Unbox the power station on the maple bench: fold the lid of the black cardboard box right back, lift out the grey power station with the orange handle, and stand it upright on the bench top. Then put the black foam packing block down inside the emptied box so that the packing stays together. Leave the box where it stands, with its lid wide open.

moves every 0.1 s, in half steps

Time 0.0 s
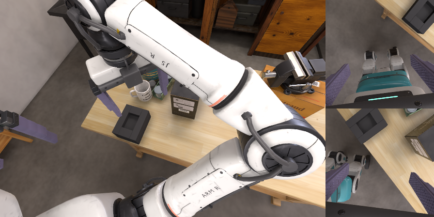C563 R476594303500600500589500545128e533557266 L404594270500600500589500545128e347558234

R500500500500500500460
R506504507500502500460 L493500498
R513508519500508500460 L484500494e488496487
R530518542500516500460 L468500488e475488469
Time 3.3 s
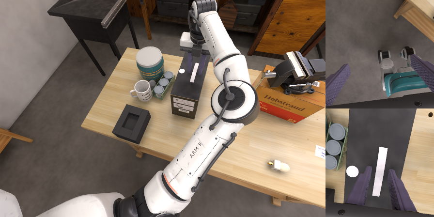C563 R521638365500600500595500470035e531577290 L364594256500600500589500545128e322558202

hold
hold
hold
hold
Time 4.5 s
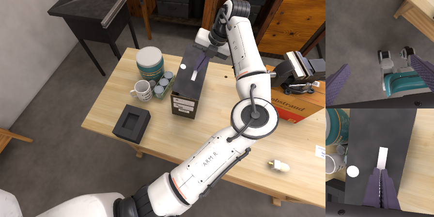C563 R522634365468594511590534472003e541585284 L364594256500600500589500545128e322558202

R508488498509500535500
R510488497511500534500
R510490497511500532500
R512490497511500532500
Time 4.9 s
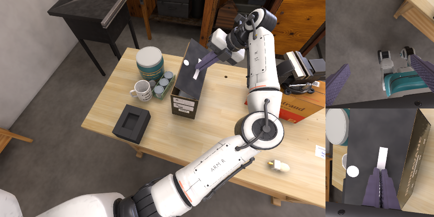C563 R524631364444581518577559476003e547595281 L364594256500600500589500545128e322558202

R512492497508500531500
R510496497506500521500
R506498498503500512500
R504500499501500504500
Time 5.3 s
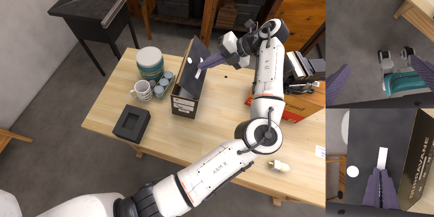C563 R525630364432571521567571479003e549601280 L364594256500600500589500545128e322558202

hold
hold
R502502499500500500523
hold
R502502499499500498500
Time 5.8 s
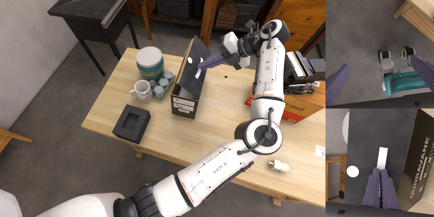C563 R525630364432570522567572479003e549601280 L364594256500600500589500545128e322558202

hold
hold
hold
R498496501499500498500
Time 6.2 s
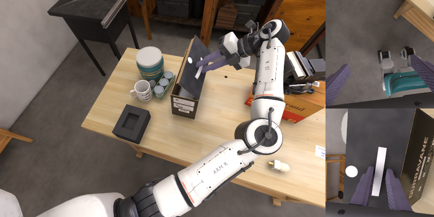C563 R525630364432571521567571479026e549601280 L364594256500600500589500545128e322558202

R498484501499502488500
R498470499500506475500
R492446500501508456500
R482430503499510444500
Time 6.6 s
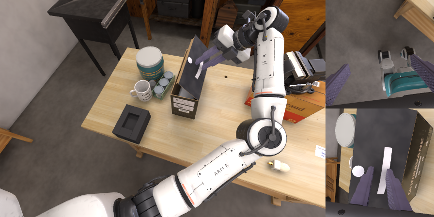C563 R525623364448582523579557476026e549595279 L364594256500600500589500545128e322558202

R456428512500510438500
R431440521500508440500 L498500501
R412464528496504447500e410400535
R405490532495502458500
